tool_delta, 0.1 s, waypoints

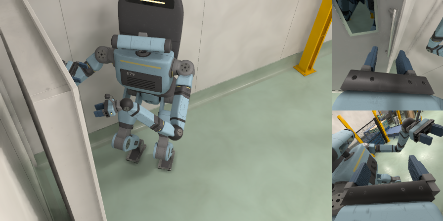R -473 1370 1610, 96 8 -27, -28 27 -92, 94. L -364 1454 1384, -97 22 -8, -7 9 99, 47. Camera 2693, 1 72 69, 100 -2 0

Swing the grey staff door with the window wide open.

R500500500501499501500 L506501596477499500500
